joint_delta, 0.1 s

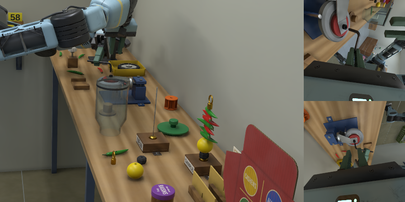R joints 141 19 -93 71 -61 83 138, 589 -38 198, -2 36 -93, -100 -7 -1, 20. L joints 98 21 -46 75 -65 93 25, 538 37 135, -38 -78 -50, -25 -43 87, 5. Torso joints 325. Base. Camera 188 -1761 643, 29 90 -33, 96 -28 8

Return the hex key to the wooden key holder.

R516508507508504510506504 L519510493518489521487495 B500500500
